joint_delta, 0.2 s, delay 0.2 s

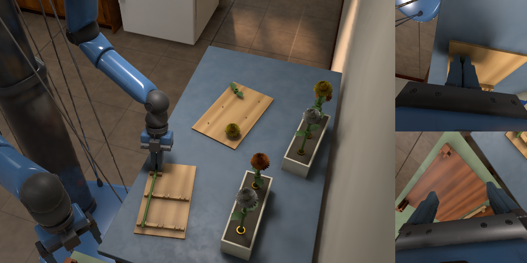R joints 0 0 112 0 -108 11, 441 -216 210, 7 0 -100, 20 98 1, 94. L joints 2 -24 98 19 -64 -65, 303 158 28, 19 -29 -94, 83 56 0, 7. Torso joints 845. Base. Camera 905 -324 1048, -44 50 -75, 75 66 0

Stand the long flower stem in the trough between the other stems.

L484488578470443525493 B500500500
